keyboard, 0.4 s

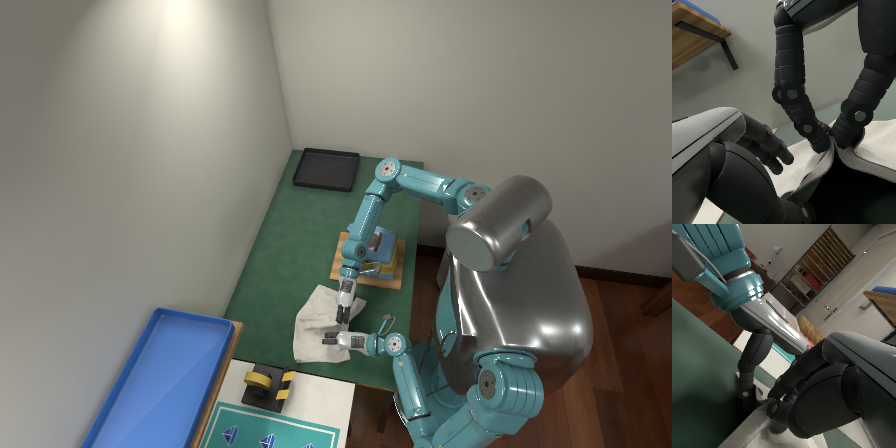R -29 1125 500, -11 93 -36, -28 -38 -88, 0, tips 16 44 122, 21 56 125, 4 56 123. L -61 1164 448, -49 81 32, 87 48 11, 43, tips 15 -18 125, 21 -76 125, 4 -76 126. Base. Camera 1195, -4 78 62, 100 5 0

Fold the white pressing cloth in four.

R> d4 f17 i4 q1 l1 L> a8 s16 k7 e1
